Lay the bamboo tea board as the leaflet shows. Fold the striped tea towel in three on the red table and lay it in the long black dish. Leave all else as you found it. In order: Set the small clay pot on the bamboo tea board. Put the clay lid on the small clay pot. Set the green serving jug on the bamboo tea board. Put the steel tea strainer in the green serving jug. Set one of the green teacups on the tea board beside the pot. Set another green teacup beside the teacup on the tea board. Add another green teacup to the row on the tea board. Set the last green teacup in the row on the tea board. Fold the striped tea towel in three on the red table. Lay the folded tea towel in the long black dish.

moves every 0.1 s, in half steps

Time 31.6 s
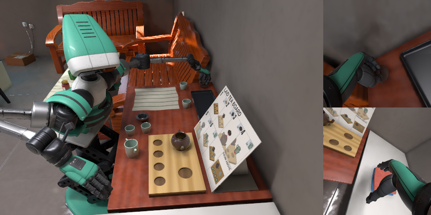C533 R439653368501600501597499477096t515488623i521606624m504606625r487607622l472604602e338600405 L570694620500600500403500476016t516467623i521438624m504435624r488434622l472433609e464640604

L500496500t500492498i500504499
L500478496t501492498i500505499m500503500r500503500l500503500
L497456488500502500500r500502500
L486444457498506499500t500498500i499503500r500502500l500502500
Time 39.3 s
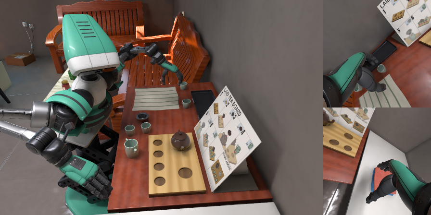C533 R439653368501600501597499477096t515488623i521606624m504606625r487607622l472604602e338600405 L509651547501600500400501508074t515498624i521409625m503409625r488408622l473409608e440627616

L491484612499486502500
L491484601500488500500
L494488580502490501500
L496490555502494501500
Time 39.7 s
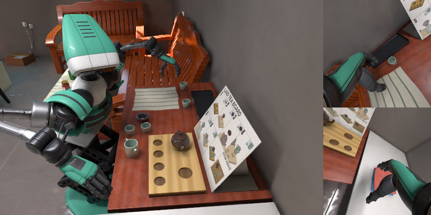C533 R439653368501600501597499477096t515488623i521606624m504606625r487607622l472604602e338600405 L507649566500600500400500500074t515498624i521409625m503409625r488408622l473409608e420625619

L498496530502496501500
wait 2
L501500498500500500500
hold
L500498500
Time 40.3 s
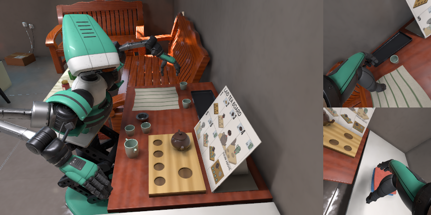C533 R439653368501600501597499477096t515488623i521606624m504606625r487607622l472604602e338600405 L507648569500600500400500499074t515498624i521409625m503409625r488408622l473409608e418625618

hold
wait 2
R504500502501498498500 L500500500
R516498509502494494500
R531496518503486488500e506506485
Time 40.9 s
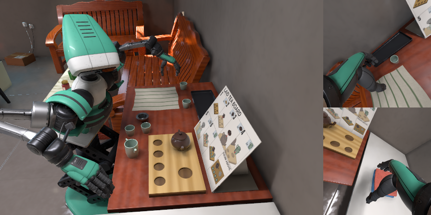C533 R441653369503600502598497480096t515488623i521606624m504606625r487607622l472604602e338601404 L507648569500600500400500499074t515498624i521409625m503409625r488408622l473409608e418625618

R547492527503478482500e509508480
R561490535505474474500e513512471
R573484543506470466500e516518463
R583476551507468459500e519522456
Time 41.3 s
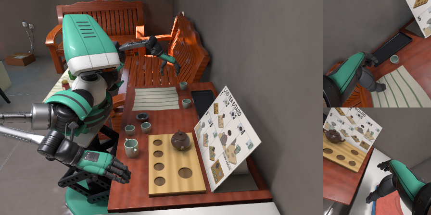C533 R455650377522597507598478499096t515488623i521606624m504606625r487607622l472604602e341603399 L507648569500600500400500499074t515498624i521409625m503409625r488408622l473409608e418625618

R590468554506468455500e526528450
R596460555506472450500e533532444
R597456553506478446500e537536444
R597452548507486444500e543538442
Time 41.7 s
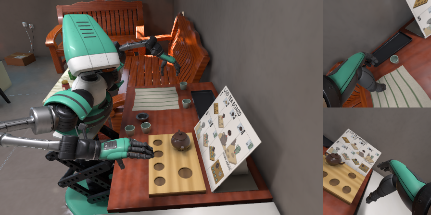C533 R476641388552584518583446515096t515488623i521606624m504606625r487607622l472604602e347609388 L507648569500600500400500499074t515498624i521409625m503409625r488408622l473409608e418625618

R594454541507494449500e551542442
R591462531506502455500e560544443
R589478526506510466500e565548445
R586496524505516478500e572548449
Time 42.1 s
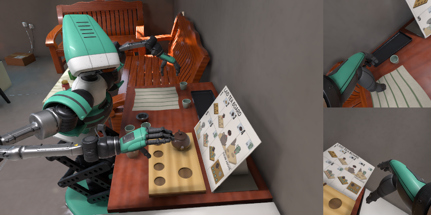C533 R495634395573566519565425510096t515488623i521606624m504606625r487607622l472604602e359617376 L507648569500600500400500499074t515498624i521409625m503409625r488408622l473409608e418625618

R578516527501518492500e579550454
R570540535498518506500e581548459
R560564548495514522500e589548465
R552574562492508534500e598548470
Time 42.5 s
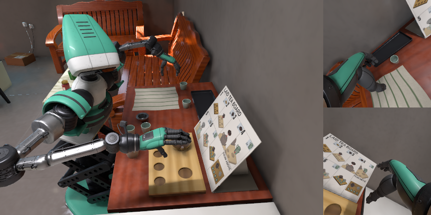C533 R508644403569571510571430505096t515488623i521606624m504606625r487607622l472604602e376626367 L507648569500600500400500499074t515498624i521409625m503409625r488408622l473409608e418625618

R541572570490504539500
R527566573491500542500
R511558575492496544500e597546498
R494552578490490544500e588548503
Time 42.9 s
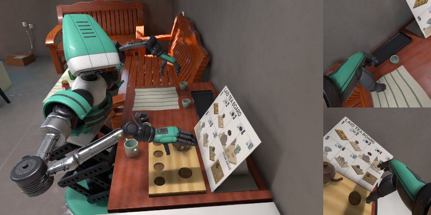C533 R512658418544590506589456510096t515488623i521606624m504606625r487607622l472604602e396635364 L507648569500600500400500499074t515498624i521409625m503409625r488408622l473409608e418625618

R479550578490486544500e582548512
R471542572491482540500e573542517
R466532568492478538500e566540520
R461528559492476534500e555534519
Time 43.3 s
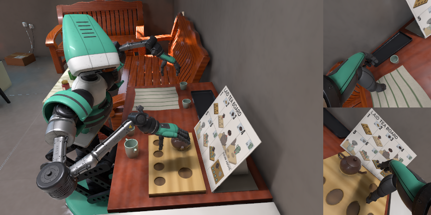C533 R505667432517599503595483525096t515488623i521606624m504606625r487607622l472604602e411645367 L507648569500600500400500499074t515498624i521409625m503409625r488408622l473409608e418625618

R463520549493478527500e548528521
R467514540495480522500e538524519
R474508530497484518500e529518515
R480504520497488512500e519512511
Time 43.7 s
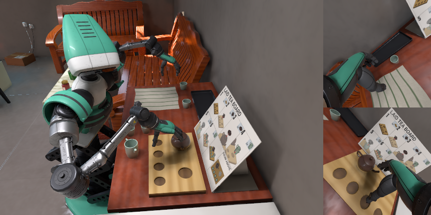C533 R498669440502600500593498537096t515488623i521606624m504606625r487607622l472604602e419650371 L507648569500600500400500499074t515498624i521409625m503409625r488408622l473409608e418625618

R489502510
R495502502499498502500
R500498500
hold
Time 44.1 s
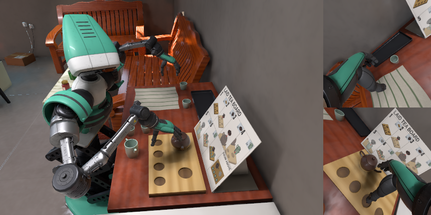C533 R497669440500600500592500539096t515488623i521606624m504606625r487607622l472604602e420650371 L507648569500600500400500499074t515498624i521409625m503409625r488408622l473409608e418625618

hold
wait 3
B496500499
B485500499
B470501499
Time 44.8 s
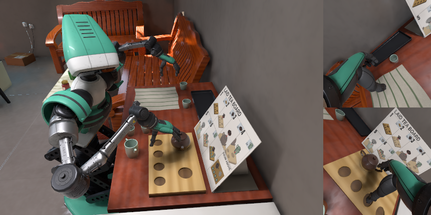C533 R494670441500600500592500539096t515488623i521606624m504606625r487607622l472604602e418650372 L505649569499600500400499500074t515498624i521409625m503409625r488408622l473409608e416625619

B456501500
B446502499
R493496501500500500500 B441502499
B441502499
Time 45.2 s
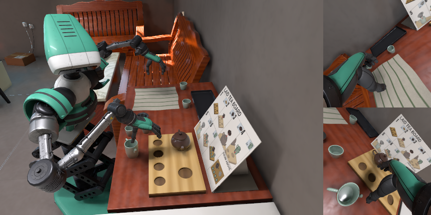C533 R471669447500600500592500538096t515488623i521606624m504606625r487607622l472604602e398650377 L482648575500600500400500500074t515498624i521409625m503409625r488408622l473409608e396625624

B447501500
B457501499
B471501499
R507504499 B486500500
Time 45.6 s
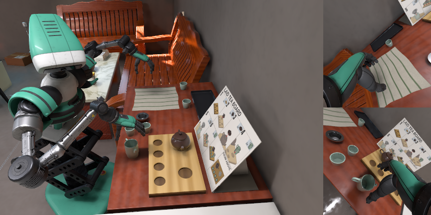C533 R455669451500600500592500538096t515488623i521606624m504606625r487607622l472604602e380650382 L466648579501600500400501500074t515498624i521409625m503409625r488408622l473409608e379625629

hold
hold
hold
hold
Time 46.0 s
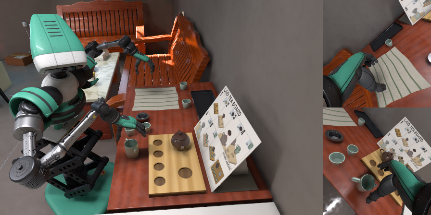C533 R456670450500600500592500538096t515488623i521606624m504606625r487607622l472604602e379651382 L467648579500600500400500500074t515498624i521409625m503409625r488408622l473409608e378625629

hold
hold
hold
hold
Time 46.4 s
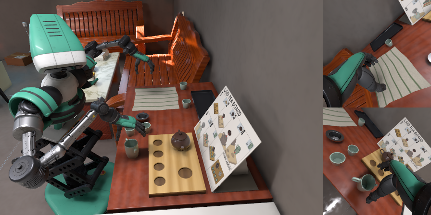C533 R456670451500600500592500538096t515488623i521606624m504606625r487607622l472604602e379650382 L467648579500600500400500500074t515498624i521409625m503409625r488408622l473409608e378625629

hold
hold
R499522502t500505501i500495501m500495500r500495500l500497502
R500546504500498500500
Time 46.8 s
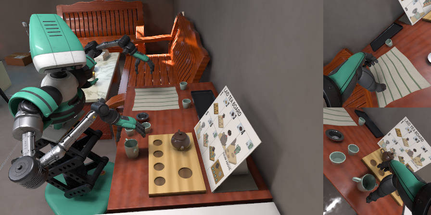C533 R456673451500600500592500538096t515491624i521603625m504604625r488604622l472603603e379651382 L467648579500600500400500500074t515498624i521409625m503409625r488408622l473409608e378625629

R500564504t500504501i500495501m500495500r500495500l500497502
R499566502t500507500i500493500m500493500r500494500l500495503
R497558501i500490500m500489500r500489500l501491504
R500544500t500505500i500496500m500495500r500495500
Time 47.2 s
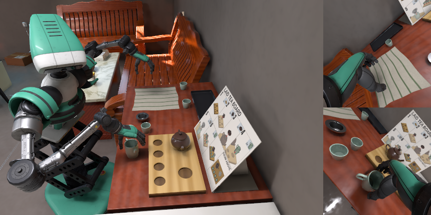C533 R456685452500600500592500539080t515498624i521592625m504594625r488594622l472595607e376655382 L467648579500600500400500500074t515498624i521409625m503409625r488408622l473409608e378625629

R500524500t500505500i500496500m500495500r500495500l500498501
Rt500505501i500498500m500499500l500499501
Rt500512501i500494500m500497500r500497500
Rt500501500i501500500m500499500
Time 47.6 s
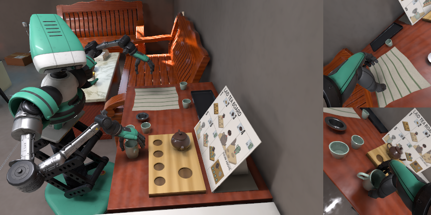C533 R456687452500600500592500539069t515506625i521589626m504591625r488591622l472593608e375656382 L467648579500600500400500500074t515498624i521409625m503409625r488408622l473409608e378625629

Rt500506500i500497500m500498500r500495500l500495501
Rt500496499i500496500m500496500l500492501
Rm500490500r500495500l500492501
Ri500495500m500495500r500495500l500495500
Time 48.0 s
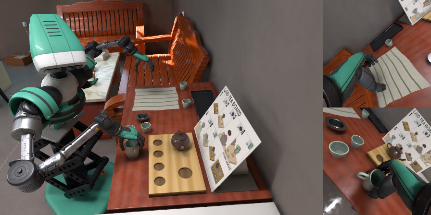C533 R456687451500600500592500539066t515504624i521585626m504585625r488586622l473584609e375656382 L467648579500600500400500500074t515498624i521409625m503409625r488408622l473409608e378625629

Rt500498500i500495500m500495500r500495500l500498500
Rt500503500i500499500m500499500r500496500
Rt500511501i500497500m500497500r500496500l500498500
Rt501520499i500493499m500496499r500497500
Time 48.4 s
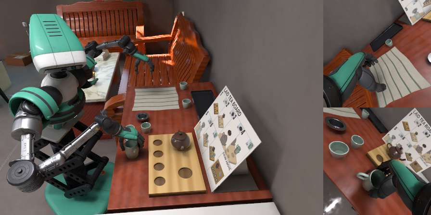C533 R456687452500600500592500539060t515507625i521583626m504582625r488580622l473582609e375656382 L467648579500600500400500500074t515498624i521409625m503409625r488408622l473409608e378625629

Rt501524498i500489499m500494499r500496500l500497500
Rt501521498i499488499m500493499
R500496500t501521498i499485499m500490499r500496500l500496500
R503476499t501521497
R511454494500502500500
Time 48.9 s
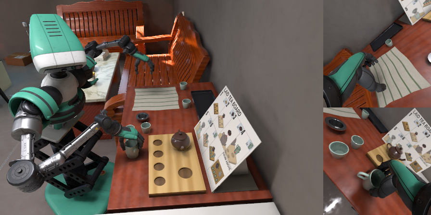C533 R456685451500600500592500539058t515509625i521582626m504581626r488576622l472578609e375655382 L467648579500600500400500500074t515498624i521409625m503409625r488408622l473409608e378625629

R537444481500508500500m501492498
R563446464500514500500
R582456453500520500500
R591470446500524500500
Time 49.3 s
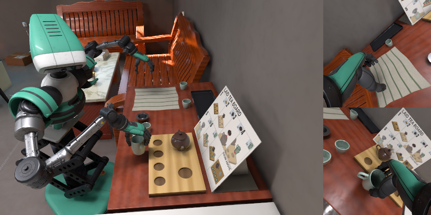C533 R468675445500600500595500531058t515509624i521582626m504581625r488575622l472577609e383654384 L467648579500600500400500500074t515498624i521409625m503409625r488408622l473409608e378625629

R596482444500524500500e550490521
R599488443499524497500
R599494443499524497500
R599500443499526497500
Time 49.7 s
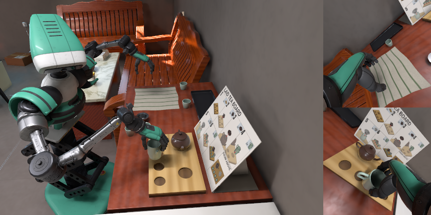C533 R488672433499600500599501514058t515509624i521582626m504581625r488575622l472577609e394652390 L467648579500600500400500500074t515498624i521409625m503409625r488408622l473409608e378625629

R598506444499526497500t500521498i500487499
R598510444499524497500
R593512447498524499500
R584512451499522497500
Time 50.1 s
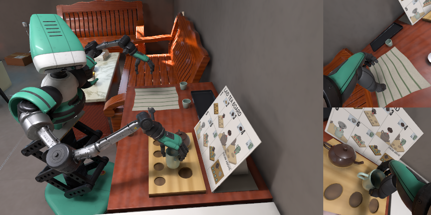C533 R508674422499600500600501497058t515509624i522582626m504581625r488575622l472577609e406650399 L467648579500600500400500500074t515498624i521409625m503409625r488408622l473409608e378625629

R564510462499518497500
R545508472499512497500
R524504484
Rt501520498i499488498m500493499
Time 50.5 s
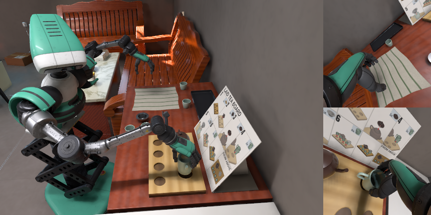C533 R518676416499600501599501488058t515509624i522582626m504581625r488575622l472577609e412647405 L467648579500600500400500500074t515498624i521409625m503409625r488408622l473409608e378625629

hold
Rt502519498
Rt502520498
hold
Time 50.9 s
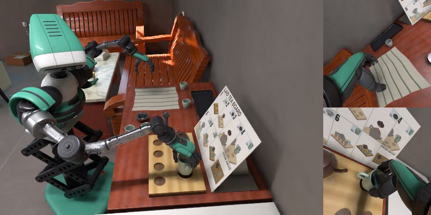C533 R518676416500600500599500488058t515509624i521582625m504581625r488575622l472577609e412647405 L467648579500600500400500500074t515498624i521409625m503409625r488408622l473409608e378625629

hold
R500510500501502498500
R500520500
R500522500
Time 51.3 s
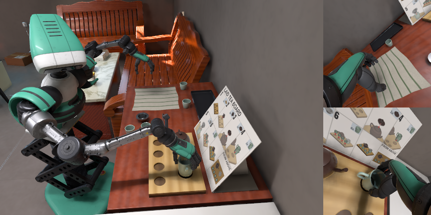C533 R518679416501600500599499487058t515509624i521582625m504581625r488575622l472577609e412648405 L467648579500600500400500500074t515498624i521409625m503409625r488408622l473409608e378625629

R500518500501500498500
R499516502
R499514502e497500497
R500508500
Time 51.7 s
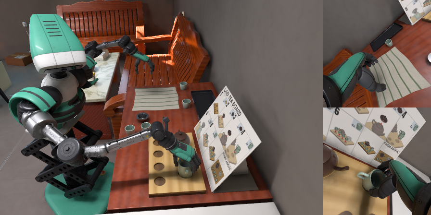C533 R519682416501600501599499487058t515509625i521582625m504581625r488575622l472577609e411650405 L467648579500600500400500500074t515498624i521409625m503409625r488408622l473409608e378625629

hold
hold
hold
Rt500511500i500494500m500496500
Rt500501500i500500501m500499500
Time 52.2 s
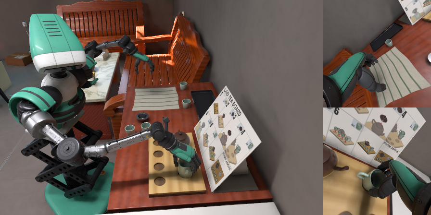C533 R519682416502600501599499487058t516509625i521582626m504581626r488575622l472577609e411650405 L467648579500600500400500500074t515498624i521409625m503409625r488408622l473409608e378625629

Rt500499500i500501500m500501500r500501500l500501500
Rt500498500i500501500m500502500r500502500l500502500
Rt500498500i500502500m500502500r500503500l500503500
Rt500498500i500503500m500503500r500504500l500504500
Rt500495500i500506500m500507500r500511500l500510500
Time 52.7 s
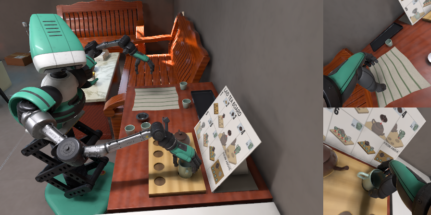C533 R519682416502600501599499487065t516505625i521586626m504585626r488579622l472581609e411650405 L467648579500600500400500500074t515498624i521409625m503409625r488408622l473409608e378625629

Rt500497500r500512500l501509500
hold
Rt499501500
R499488502t499495500i499505500m500505500r500507500l499507498
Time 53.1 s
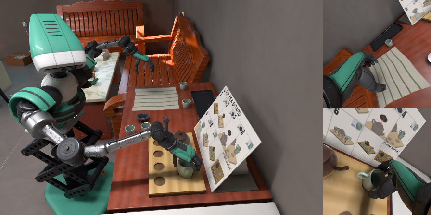C533 R519682416501600501599499487072t515503625i521590626m504590626r488590622l473589609e411650405 L467648579500600500400500500074t515498624i521409625m503409625r488408622l473409608e378625629

R499466502
R493444512t500495500i500505500m500506500r500506500l499507497
R484432532500498500500t500492500i500508500m500509500r500508500l500508496
R472440555499494502500l500506497
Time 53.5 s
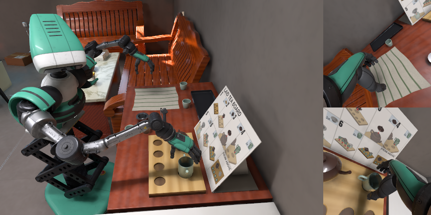C533 R516671420502600501599498488091t515494625i521600626m504600626r488600622l472599605e411647404 L467648579500600500400500500074t515498624i521409625m503409625r488408622l473409608e378625629

R461456579499492502500
R453472593501490503500i500501500
R452478597502490501500
R449480598502490501500e502502501
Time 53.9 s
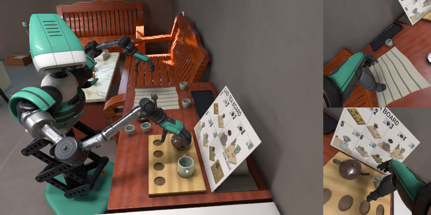C533 R507665439502600501600498494096t515491624i521602625m504602626r488602622l472602604e410647403 L467648579500600500400500500074t515498624i521409625m503409625r488408622l473409608e378625629

R451484599499490502500
R450488600499490502500
R450494600501490503500
R450500600501490503500
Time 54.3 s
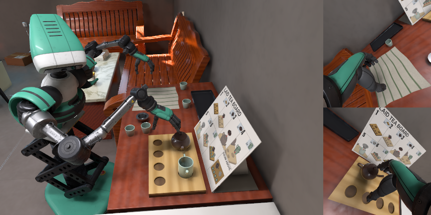C533 R497663459501600500600499501096t515491624i521602625m504602626r488602622l472602604e412648405 L467648579500600500400500500074t515498624i521409625m503409625r488408622l473409608e378625629

R450506600501490503500
R450510600499490502500
R449514598499490502500e517506531
R452518597499490502500e518506534
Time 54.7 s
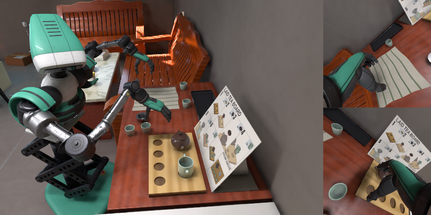C533 R486666480501600500600499508096t515491624i521602625m504602626r488602622l472602604e415651412 L467648579500600500400500500074t515498624i521409625m503409625r488408622l473409608e378625629

R452520597502490501500e518510538
R451526599501490503500
R452528597499490502500
R452532595500490500500
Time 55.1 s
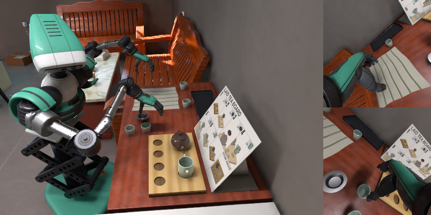C533 R476671500500600500599500515096t515491624i521602625m504602626r488602622l472602604e419653421 L467648579500600500400500500074t515498624i521409625m503409625r488408622l473409608e378625629

R451534594500490500500
R452534590500490500500
R457534584500492500500
R465530570500494500500e509506545
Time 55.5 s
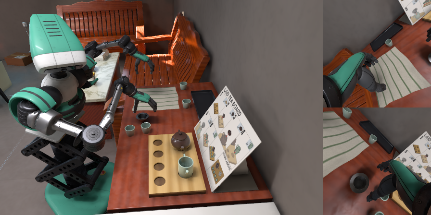C533 R467678518500600500598500521096t515491624i521602625m504602626r488602622l472602604e422657432 L467648579500600500400500500074t515498624i521409625m503409625r488408622l473409608e378625629

R473522552500496500500
R484512532500496500500
hold
hold
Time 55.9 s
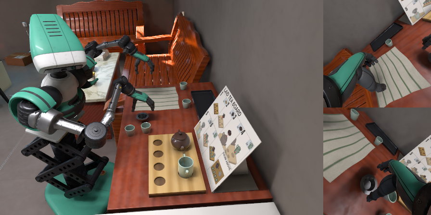C533 R464681524500600499597500523096t515491624i521602625m504602626r488602622l472602604e423657437 L467648579500600500400500500074t515498624i521409625m503409625r488408622l473409608e378625629

hold
hold
hold
R496516498
R494532498502500501500
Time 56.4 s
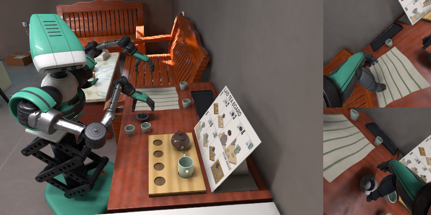C533 R464682523500600500597500523096t515491624i521602625m504602626r488602622l472602604e422658437 L467648579500600500400500500074t515498624i521409625m503409625r488408622l473409608e378625629

R494546498
R494548498t500503500i500497500m500498499r500498500l500501499
R496542498t500505500i500495500m500496499r500496500l500499500
R498530499t500505500i500495500m500496500
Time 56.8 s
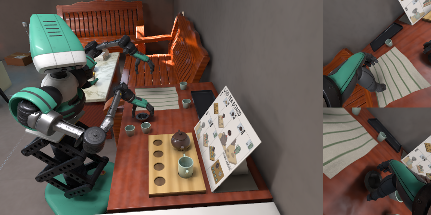C533 R463691523500600501597500524090t515495624i521599626m504600625r488600622l472602603e420662435 L467648579500600500400500500074t515498624i521409625m503409625r488408622l473409608e378625629

R500516500i500499500m500499500r500496500l500498502
Rt500506501i500497500m500497500r500498500l500497502
Rt500501500i500499500m500498500
Rt500499500l501497501
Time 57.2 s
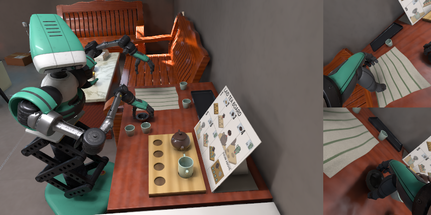C533 R463693523500600501597500523082t515500625i521595626m504597625r488597622l472598606e420663435 L467648579500600500400500500074t515498624i521409625m503409625r488408622l473409608e378625629

Rt500501500i500498500m500497500r500498500l500502499
Rt500504500i500496500m500495500r500492500l500498501
Rt500504500i500496500m500495500r500496500l500494503
Rt500503500i500496500m500495500r500496500l500495503
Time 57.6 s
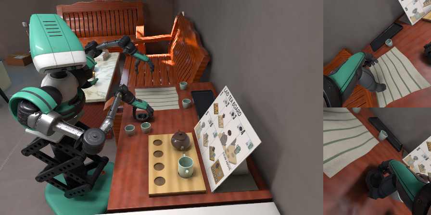C533 R463693523500600501597500523075t515502625i521592626m504592625r488592622l472595607e420663435 L467648579500600500400500500074t515498624i521409625m503409625r488408622l473409608e378625629

Rt500503500i500496500m500495500r500496500l500494502
Rt500504500i500496500
Rt501500500i501500500m500499500
Rt500504500i500498500r500496500l500499500
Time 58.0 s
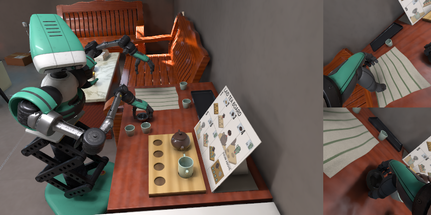C533 R463693523500600501597500523071t515503625i521589625m504589625r488588622l473587610e420663435 L467648579500600500400500500074t515498624i521409625m503409625r488408622l473409608e378625629

R500496500t500505500m500499500
R502474496i500497500m500498500r500497500l499500499
R505450489500502500500t500505500i500496500m500497500r500498500l499501499
R518436464500506500500m500497500r500498500l499501498e510468482
